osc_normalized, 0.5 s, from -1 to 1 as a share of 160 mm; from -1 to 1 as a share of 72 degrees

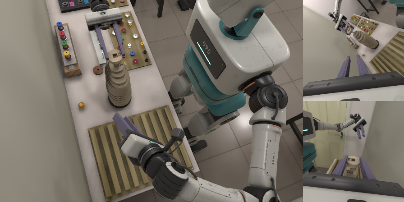R 433 -135 356, 6 97 -24, 100 -6 0, 48. L 499 125 404, 15 -82 -55, -62 35 -70, 25. Base. Camera 553 338 1057, -23 -33 -92, -92 39 8

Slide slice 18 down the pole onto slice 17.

[-0.010, -0.002, -0.167, -0.004, -0.007, 0.001, 0.32, 0.000, 0.000, 0.000, 0.000, 0.000, 0.000, 0.61, 0.000, 0.000, 0.000]
